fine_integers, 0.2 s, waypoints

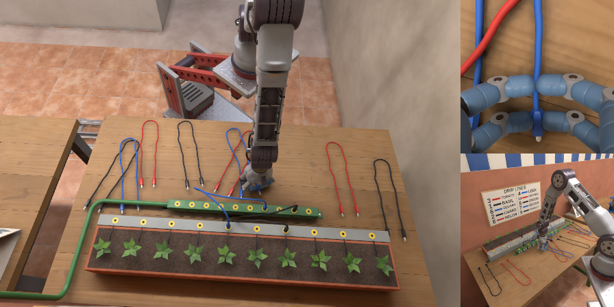R 610 -353 -4, 1 0 -100, 47 88 0, 0, tips 18 -8 129, 18 7 129, -18 11 127, -18 -12 128. Base. Camera 810 -716 939, -33 36 -87, 72 69 1
61006,-35314,-363,7602,30412,-22,0,1833,-839,12938,1842,695,12948,-1842,1133,12728,-1842,-1174,12752,0,0,0

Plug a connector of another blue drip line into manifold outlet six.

61022,-35318,543,7397,30491,102,0,1824,830,11825,1842,-1835,11030,-1842,-1071,11341,-1842,926,11452,5,14,-1
